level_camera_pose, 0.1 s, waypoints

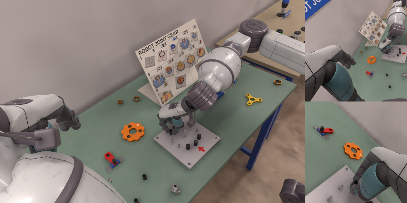R 5 767 602, 0 100 0, -89 0 46, 2, tips 22 42 153, 24 73 155, 9 55 79. L -196 341 229, 0 100 0, 8 0 -100, 119, tips 21 14 152, 30 -130 154, 6 -130 154. Base. Camera 820, -7 70 71, 100 9 0
R501692400500600500411500546002t500500500i500500500m500500500 L451585307500600500508500400119t500500500i500500500m500500500 B500500500

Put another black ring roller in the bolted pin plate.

R501695400500600501411500546000t501509498i501492497 L451585307500600500509500400119
